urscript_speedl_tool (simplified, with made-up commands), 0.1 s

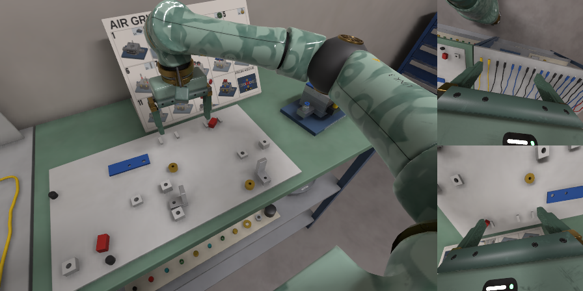R -83 356 392, 0 100 -1, -89 0 -45, 109. L -447 194 -116, -1 100 0, -88 -1 -48, 110. Base. Head -29 49. Camera 1317, 0 75 66, 100 0 0

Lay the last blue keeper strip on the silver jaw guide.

right: speedl(in_tool([-0.006, 0.231, 0.031, 0.01, 0.02, 0.09]), a=5)
right: rq_move(2)
left: speedl(in_tool([0.000, 0.000, 0.000, 0.00, 0.00, 0.00]), a=5)
left: rq_move(0)
set_base([0.000, 0.000, 0.00])
set_head([0.00, 0.00])
